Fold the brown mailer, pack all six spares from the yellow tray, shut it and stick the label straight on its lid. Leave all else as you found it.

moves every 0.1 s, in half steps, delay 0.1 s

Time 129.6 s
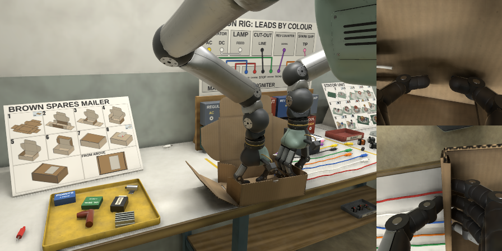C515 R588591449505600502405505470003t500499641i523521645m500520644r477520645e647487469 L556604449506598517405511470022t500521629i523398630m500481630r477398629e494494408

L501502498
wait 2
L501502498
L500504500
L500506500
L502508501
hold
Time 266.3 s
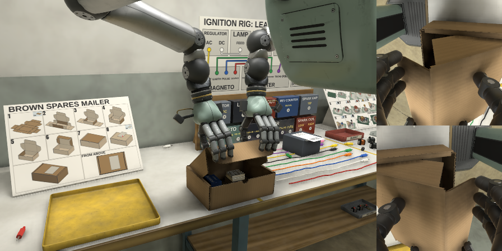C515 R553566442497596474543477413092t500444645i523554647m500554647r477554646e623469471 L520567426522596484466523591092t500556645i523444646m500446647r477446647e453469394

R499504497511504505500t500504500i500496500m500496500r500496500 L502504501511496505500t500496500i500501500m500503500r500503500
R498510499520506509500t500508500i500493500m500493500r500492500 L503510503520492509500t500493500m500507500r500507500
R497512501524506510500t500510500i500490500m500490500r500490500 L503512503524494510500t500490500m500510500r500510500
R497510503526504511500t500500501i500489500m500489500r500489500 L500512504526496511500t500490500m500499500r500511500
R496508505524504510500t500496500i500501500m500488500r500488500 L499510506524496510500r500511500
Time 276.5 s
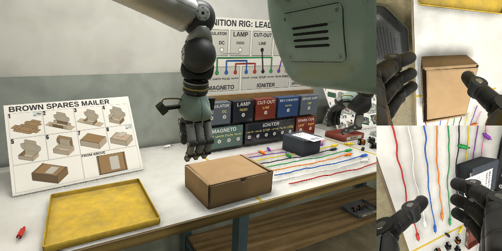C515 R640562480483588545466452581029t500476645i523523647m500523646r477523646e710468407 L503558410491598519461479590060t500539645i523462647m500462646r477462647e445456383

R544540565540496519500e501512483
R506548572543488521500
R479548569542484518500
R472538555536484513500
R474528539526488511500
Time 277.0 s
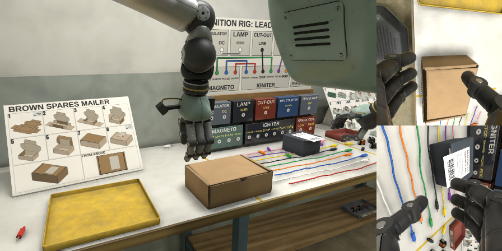C515 R650572497467564569473423558029t500476645i523523647m500523646r477523646e710471408 L503558410491598519461479590060t500539645i523462647m500462646r477462647e445456383

R481514518515492506500
hold
hold
hold
hold
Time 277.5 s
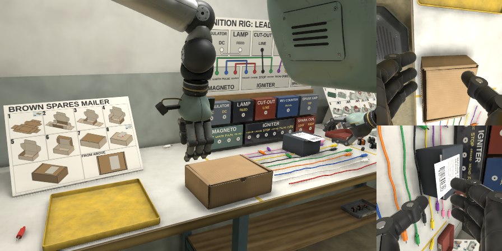C515 R646576503460553574474415547029t500476645i523523647m500523646r477523646e704473422 L503558410491598519461479590060t500539645i523462647m500462646r477462647e445456383

hold
hold
R496498500
hold
hold
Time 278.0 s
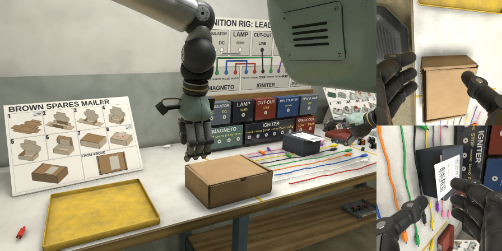C515 R646576503459554574474416547029t500476645i523523647m500523646r477523646e704473422 L503558410491598519461479590060t500539645i523462647m500462646r477462647e445456383

hold
R495510511504500502500
R488522528507498503500e468520554
R479530543509498504500e458536560
R473532552509498504500e456544555
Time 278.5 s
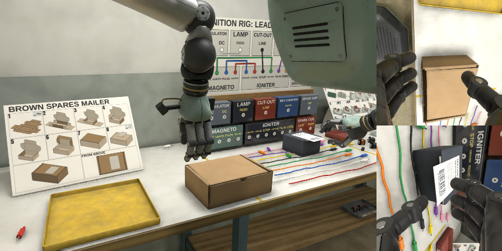C515 R644580508458550575475414544029t500476645i523523647m500523646r477523646e700475429 L503558410491598519461479590060t500539645i523462647m500462646r477462647e445456383

R472524545e465536539
R477512533502500501500e476526525
R488502517e489512510
hold
hold
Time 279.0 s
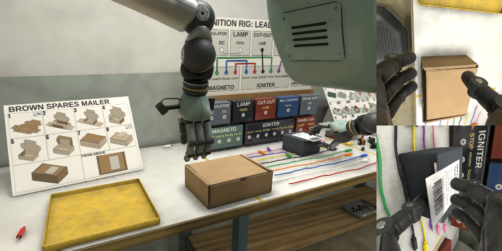C515 R638585517456547577476412541029t500476645i523523647m500523646r477523646e693483437 L503558410491598519461479590060t500539645i523462647m500462646r477462647e445456383

hold
R498496499
hold
Rt500516498m500490499
Rt500517498m500486496
Rt500517497m500486495
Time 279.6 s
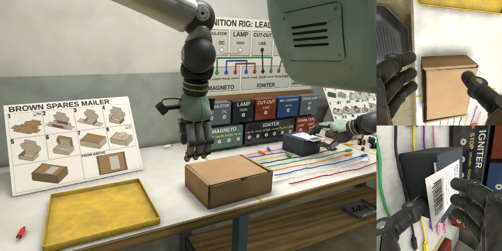C515 R638584517456547577476412541026t500478645i523523647m500521646r477523646e693483437 L503558410491598519461479590060t500539645i523462647m500462646r477462647e445456383

Rt500513497m500487495
Rm500489496
Rm500490497
Rt500508497m500489496
Rt500512495
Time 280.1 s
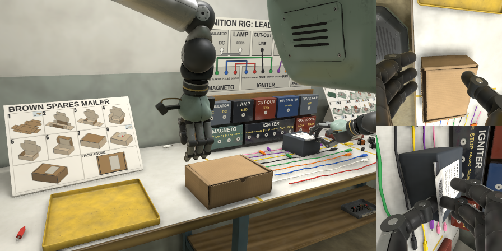C515 R638584517456547577476412541000t500493643i523523647m500507642r477523646e693483437 L503558410491598519461479590060t500539645i523462647m500462646r477462647e445456383

Rm500490496
Rt500511496
Rm500489495
hold
hold
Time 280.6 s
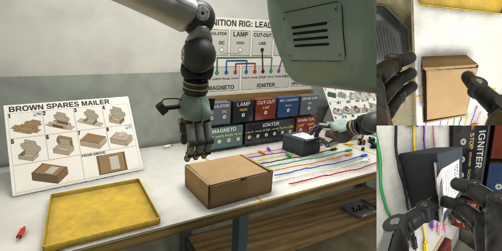C515 R639584517456547577476412541000t500495643i523523647m500508643r477523646e693483437 L503558410491598519461479590060t500539645i523462647m500462646r477462647e445456383

R497482501498500499500
R496464505496500498500e520482478
R496450505494500498500e530472465
R494442504495500496500
R495434502495500496500
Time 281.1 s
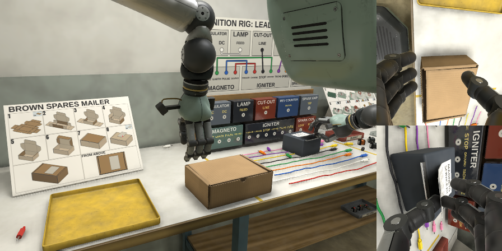C515 R638578518457550576476413543000t500495643i523523647m500508643r477523646e697479433 L503558410491598519461479590060t500539645i523462647m500462646r477462647e445456383

R497426497493500497500
R506422476493500497500
R505424454494500498500
R468442438494500498500
R422464433495502496500
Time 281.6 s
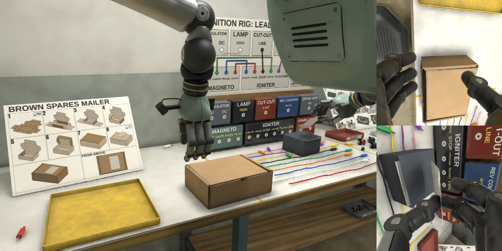C515 R639559514459555573473416548000t500495643i523523647m500508643r477523646e706469418 L503558410491598519461479590060t500539645i523462647m500462646r477462647e445456383

R393480436497502497500
R384490441496502498500
R383492443496504498500
R385492439496504498500
R386492437496504498500
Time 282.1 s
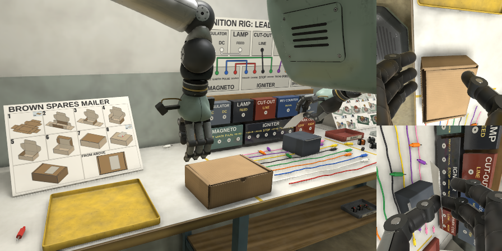C515 R612554498462559572472419552000t500495643i523523647m500508643r477523646e703471424 L503558410491598519461479590060t500539645i523462647m500462646r477462647e445456383

R383490438496504498500e432540592
R383492438496504498500e417542595
R389492443e410540587
R415494454498502499500
R446496470
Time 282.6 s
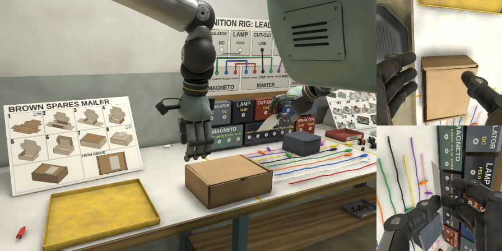C515 R581552481465562571473421555000t500495644i523523647m500508643r477523646e684482447 L503558410491598519461479590060t500539645i523462647m500462646r477462647e445456383

R459496474498502499500
R461498474e474566500
R460498476e478586482
R449498471e461604474
R424496458499502497500e427618482
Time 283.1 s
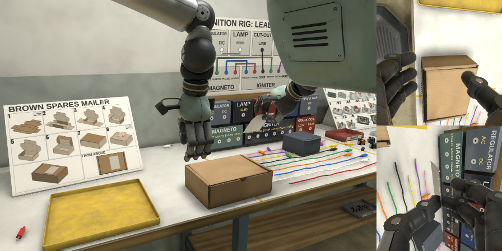C515 R568551475467563571474422557000t500495643i523523647m500508643r477523646e674496450 L503558410491598519461479590060t500539645i523462647m500462646r477462647e445456383

R414492456499504497500e409596493
R429494463e419560502
R456494476500500500500e447528506
R481496488e475512502
Re493502501
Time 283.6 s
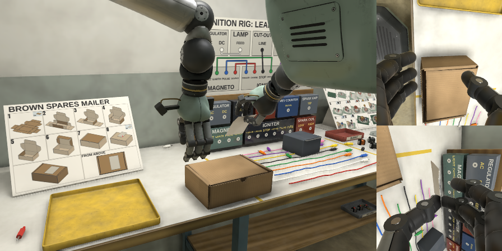C515 R550551465469564570473423559000t500495643i523523647m500508643r477523646e655517448 L503558410491598519461479590060t500539645i523462647m500462646r477462647e445456383

hold
hold
hold
hold
R503500497
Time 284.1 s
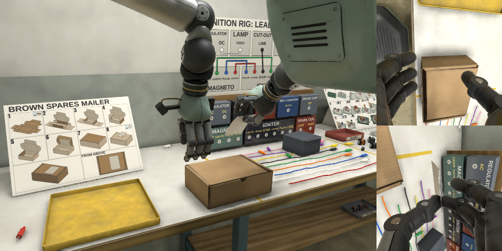C515 R550551465469564570473423559000t500495643i523523647m500508643r477523646e655517448 L503558410491598519461479590060t500539645i523462647m500462646r477462647e445456383

hold
hold
hold
B497500500
B485500501
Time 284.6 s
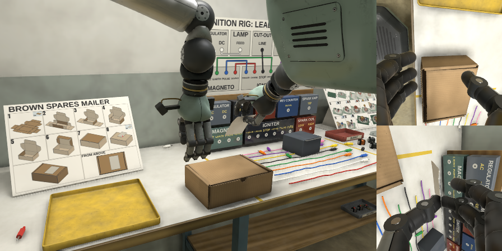C515 R550551465469564570473423558000t500495643i523523647m500508643r477523646e655517449 L503558410491598519461479590060t500539645i523462647m500462646r477462647e445456383

B469500502
B456500504
B449500504
B449501504
B456501503
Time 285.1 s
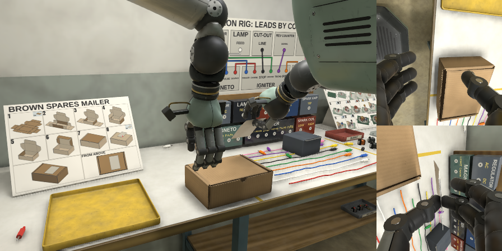C515 R556550448468564570473423558000t500495643i523523647m500508643r477523646e661517434 L510557393491598519460479589060t500539645i523462647m500462646r477462647e452456366

B470500503
B486500501
hold
R499502508
hold
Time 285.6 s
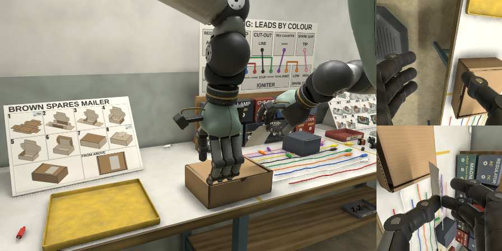C515 R561551436468564569472423558000t500495643i523523647m500508643r477523646e666517421 L515558380491598519459479589060t500539645i523462647m500462646r477462647e457456352

hold
hold
hold
hold
hold
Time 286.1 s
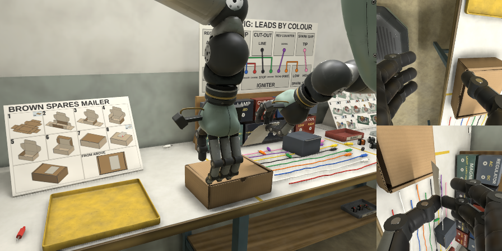C515 R561550436467564569472423558000t500495643i523523647m500508643r477523646e666517421 L515558380491598519459479589060t500539645i523462647m500462646r477462647e457456352

hold
R481504502 L497500516
R458512510502500501500 L492500538
R428522518504500502500 L484500563498500499500
R408530524504500502500 L482502584496500498500
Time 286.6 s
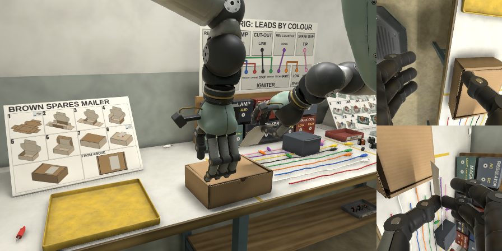C515 R556552437467564570473423558000t500495643i523523647m500508643r477523646e661518422 L514558385491598519459479589060t500539645i523462647m500462646r477462647e457457352

R410540525504500502500 L479504594
R426552517 L479502596498500499500e517498525
R463558503501500503500 L479500594499500497500e524496530
R494564489 L479500594499500497500
R511558481 L480502597498500499500
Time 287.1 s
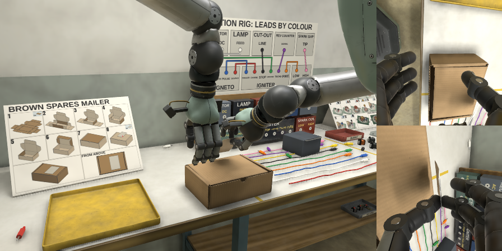C515 R536564443467562572474421556000t500495643i523523647m500508643r477523646e640514429 L507559410492599515459483589060t500539645i523462647m500462646r477462647e461456358

R513548475 L481502595
R514538474 L481502595500500500500
R513528475 L483504596499500497500
R509516484 L503510591
L525518586500498500500
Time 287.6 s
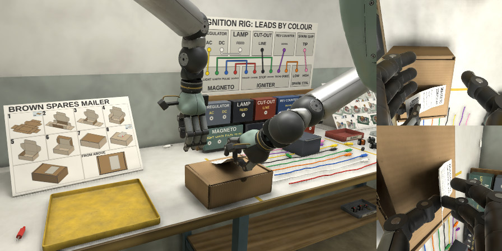C515 R539577437466561572474421555000t500495643i523523647m500508643r477523646e634508433 L502561436494599513459486590060t500539645i523462647m500462646r477462647e471459370

L551524571
L570530558
L576534550
R502498496 L573536546
L567542537
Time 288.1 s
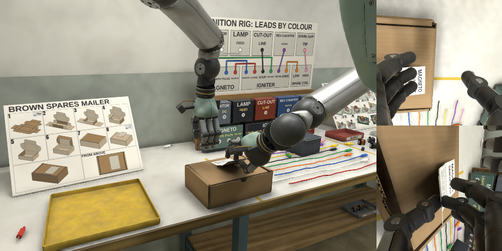C515 R539578437466561571474421556000t500495643i523523647m500508643r477523646e633508433 L515568456494599512458487590060t500539645i523462647m500462646r477462647e492467385

L556544527
L534538513
L513528501
L501522498
L499516497
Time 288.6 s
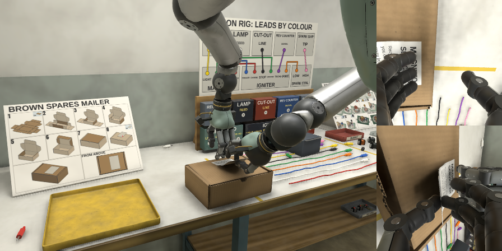C515 R540578436466561571474421556000t500495643i523523647m500508643r477523646e633508433 L527579463494599512458486590060t500539645i523462647m500462646r477462647e508476390

L500510496
hold
hold
Li500501500
hold
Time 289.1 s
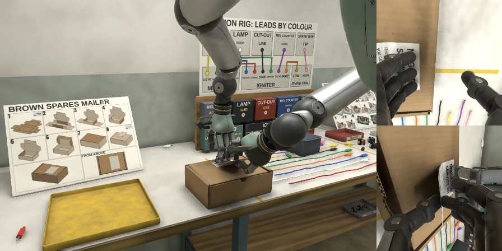C515 R539578436466561571474421556000t500495644i523523647m500508643r477523646e633508433 L527582463494599512458486590060t500539645i523461647m500462646r477462647e509478390

hold
R500498496
hold
hold
R500496496 L499502497
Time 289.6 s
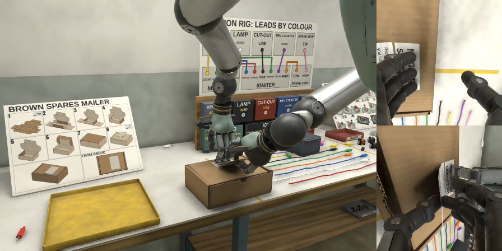C515 R539578436466561571474421556000t500495644i523523647m500508644r477523646e633508433 L527582463494599512458486590060t500539645i523462647m500462646r477462647e509478390

L499506497
L499510497
L498512499
L498512499
L498512499i500502500
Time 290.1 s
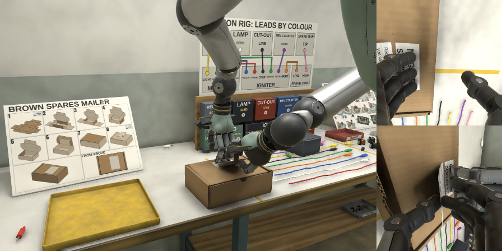C515 R539578436466561572474421556000t500495644i523523647m500509644r477523646e633508433 L527582463494599512458487590060t500539645i523462646m500462646r477462646e510478391

L498514499
hold
Lm500500501
Li500502501
R500498496
Rt500505498m500494497
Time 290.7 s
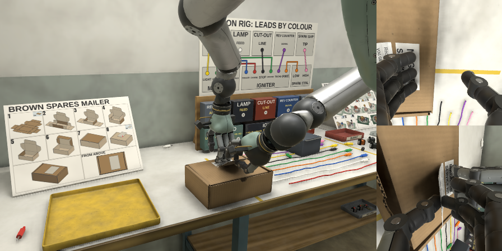C515 R539578436466561572474421556000t500495644i523523647m500509644r477523646e633508433 L527582463495599511458488590060t500539645i523462646m500462646r477462646e510478391

R500496496t500499500m500499500
Ri500501500m500501500r500501500
Li500502501m500499501
Rt500499499i500502500m500501500r500502500
R499498497i500502500m500502500r500502500 L498514499
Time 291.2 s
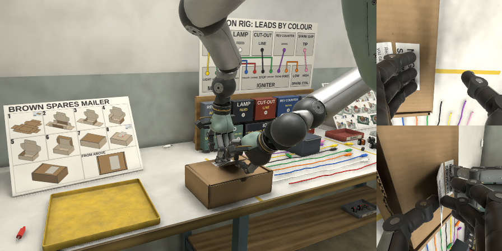C515 R539577436466561572474421556000t500493644i523524647m500510644r477524646e633508433 L527582463495599511458488590060t500539645i523462646m500462646r477462646e511478391

Rt500495499i500505500m500505500r500505500
Rt500486500i500508500m500511502r500508500 Li500502501r500499501
Rt500476499i500510499m500515502r500511500
Rt500473499i500510500m500515502r500511500 Lm500499501
Rt500477498i500506500r500507500
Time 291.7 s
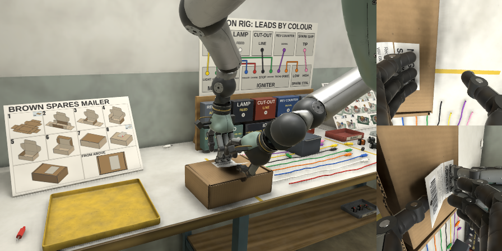C515 R539577436466561572475421556026t500477645i523533647m500521646r477533646e633508433 L527582463495599511458488590060t500539645i523462646m500462646r477462647e511478391

Rt500483498i500502500r500503500
Ri500499500r500499500
R502496490t500492499i500498500 Li500503501
R502496490t500494500i500497500r500497500
R502496490t500497501i500497500r500497500
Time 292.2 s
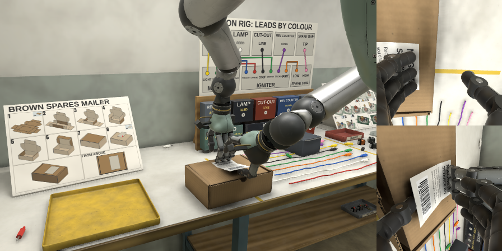C515 R539577437466561572475420555049t500462643i523536647m500529646r477537647e633508433 L527582463495599511458488590060t500539645i523461647m500462647r477462647e511478391

R502496490t500499501i500497500r500497500
Rt500501501i500497500r500497500
Rt500507501i500497500r500497500 L498516499r500499500
Rt500508501i500497500r500497500
Rt500507501i500497500r500497500 Lm500498501
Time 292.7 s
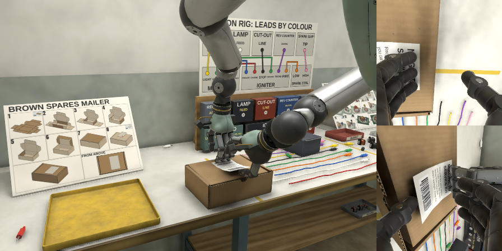C515 R539576436466561572474421556048t500463644i523532647m500529646r477533647e634509432 L527582463495599511457488590059t500539645i523462647m500463647r477463647e511479391

Rr500497500 L498516499504502502500
Rt500503500 Lr500498500
R499500502r500498500 L499516497
Lm500497501
R499500502
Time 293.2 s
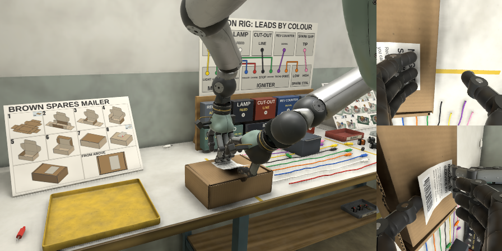C515 R539576436466561571474421556042t500469645i523529647m500529646r477530647e634509432 L527582463494599511458488590059t500539645i523463647m500463647r477462646e511479391

hold
hold
R502498495 Li500501500m500496500
R505498489 Lr500498500
R504498486
R504496486 Li500501501m500495501r500498501
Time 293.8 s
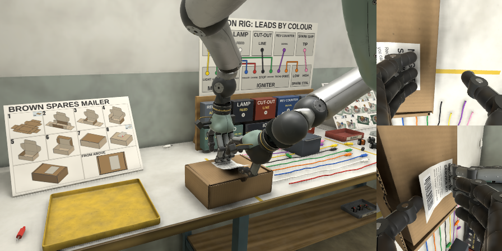C515 R540576435466561572474421556042t500469645i523529647m500529646r477529647e634508433 L527582463494599511458488590059t500539645i523462646m500463646r477462646e511479391

R506496483
R510496478 Li500501501
R515494467 Li500501501
R520490456498500499500
R525484441496500498500
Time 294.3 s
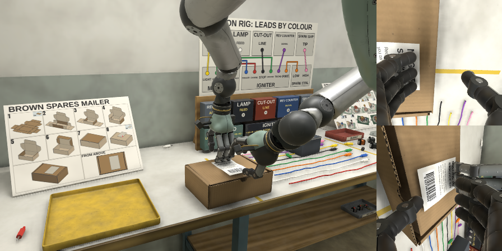C515 R542575430466561571474421556042t500469645i523529647m500529646r477529647e633508433 L527582463495599511458488590059t500539645i523462646m500462646r477462646e511479391

R528480434497500497500 Lm500495501
R526482444497500497500
R518486460
R510494478498502499500
R501498492
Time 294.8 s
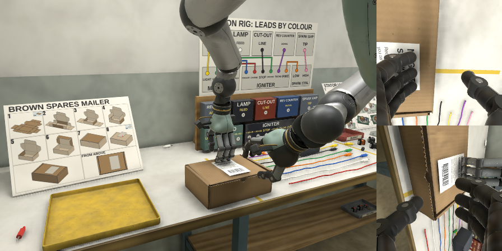C515 R549571415467564570473423558042t500469645i523529647m500529646r477529647e634510432 L527582463495599511458488590059t500539645i523462646m500462646r477462646e511479391

L499518497
hold
L499516497r500499501
L497510503m500494501
L496506505i500501501
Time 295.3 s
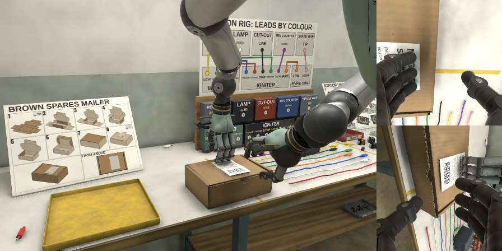C515 R550571414468564570473423558042t500469645i523529647m500529646r477529647e634511431 L527582463495599511458488590059t500539645i523462646m500462646r477462646e511479391

L502506490
L511508470
L518510455m500497500r500501500
L521510450
L521512450i500497500
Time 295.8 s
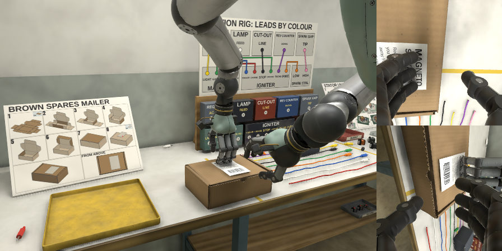C515 R549571415468564569473423558042t500469645i523529647m500529646r477529647e634511431 L529582459494599512458487590060t500539645i523465647m500461647r477463647e506477390

L520512452m500496501r500497501
L521512453i500495501r500496501
L522514451i500494501m500493501r500495501
L521514450i500493501m500493501r500494501
L521514450r500494500
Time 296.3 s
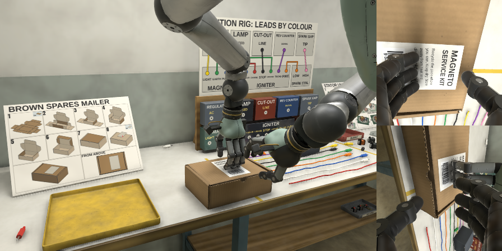C515 R549571415468564569473423558042t500469645i523529647m500529646r477529647e634511431 L534582448494599513458486590058t500539645i523466647m500463647r477465647e498477387

L519514454i500492500m500493501r500493500
L516514459r500493500
L511512472i500491500r500494500
Lm500492501
Lr500495501
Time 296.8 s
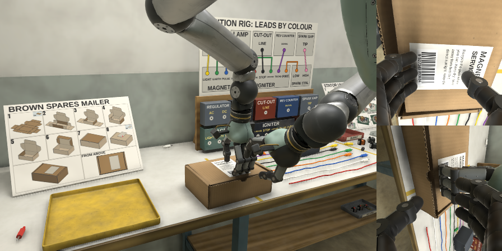C515 R549571415468564570473423558042t500469645i523529647m500529646r477529647e634511431 L538583440494599512458486590059t500539645i523462646m500463646r477462646e495477385

Li500496501r500499501
L499496497500500500500m500491501
L501486494i500498501
L496474489i500501500m500499500r500502500
L476460471i500504499m500505499
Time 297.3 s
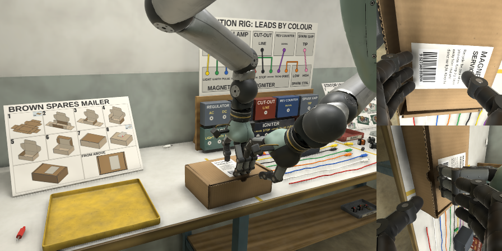C515 R549571415468564569473423558042t500469645i523529647m500529646r477529647e634511431 L538582439494599512458487590066t500539645i523457647m500456647r477459647e495476385

L452454456504500502500m500506499r500503499
L434458446i500503500
L430462442
Ri500501500 L429466439500498500500
L430466442502498501500m500501500
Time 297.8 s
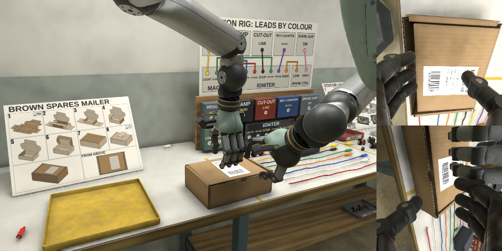C515 R549571414468564569473423558042t500469645i523528647m500529646r477529647e634511431 L525571428494599514458485590061t500539645i523461647m500461646r477462646e478469376

L431466440502500501500e436468438
L431464440e438472432
L431466440e443478428
L435470444502500501500
L449476457
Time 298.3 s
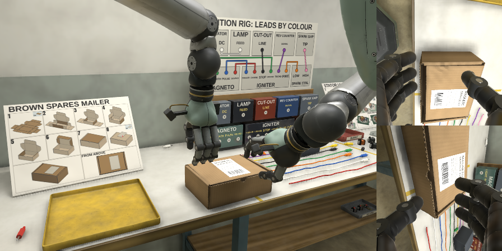C515 R549571415468564570473423558042t500469645i523529647m500529646r477529647e634511431 L506562412493599515458483589060t500539645i523462647m500462646r477462646e460462357

L465480471
L483488484
hold
hold
hold
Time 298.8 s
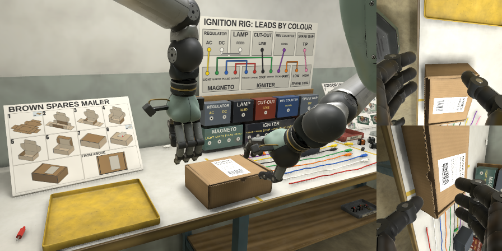C515 R549571414468564570473423558042t500469645i523529647m500529646r477529647e634511431 L497558405493598516458482589060t500539645i523462647m500462646r477462646e454460346

hold
hold
hold
hold
hold
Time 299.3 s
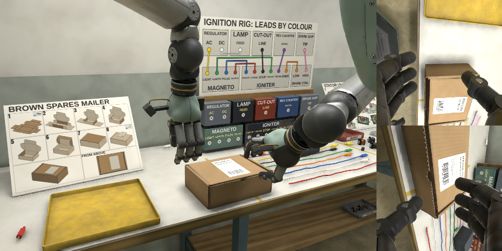C515 R549571415468564570473423558042t500469645i523529647m500529646r477529647e634511431 L497558405493598516458482589060t500539645i523462647m500462646r477462646e454460347

hold
hold
hold
hold
hold
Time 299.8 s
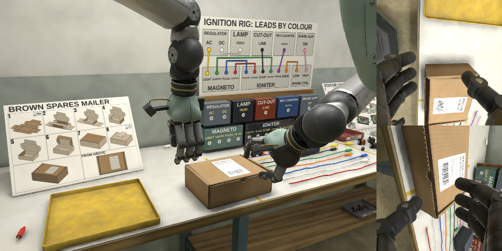C515 R549571415468564570473423558042t500469645i523529647m500529646r477529647e634511431 L497558405493598516458482589060t500539645i523462647m500462646r477462646e454460347

done
